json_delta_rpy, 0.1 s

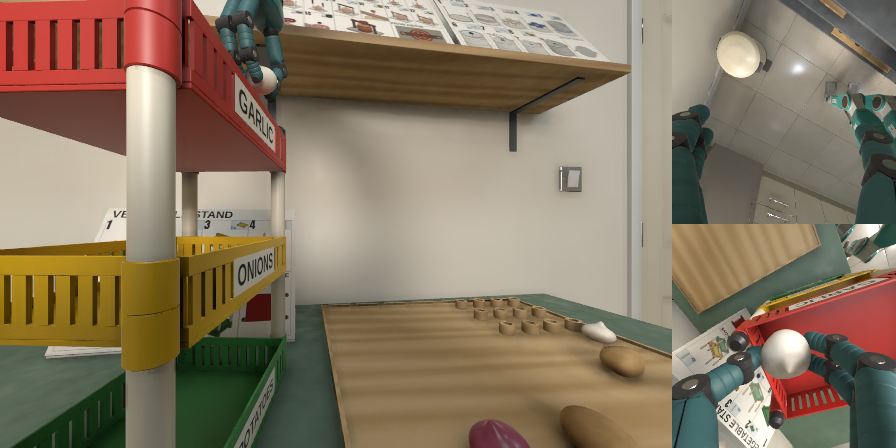R 521 -174 1283, 0 -2 -100, -60 80 -1, 32, tips 0 -24 144, 12 25 146, -12 26 146. L 234 522 1116, 0 0 -100, 0 -100 0, 126, tips 0 75 145, 12 -74 147, -12 -74 147. Base. Head -36 0. Camera 180 -53 1089, 81 -59 0, -59 -81 0

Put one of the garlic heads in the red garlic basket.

{"right": {"position": {"x": 3.5, "y": 19.8, "z": -10.8}, "grip": 0.14}}
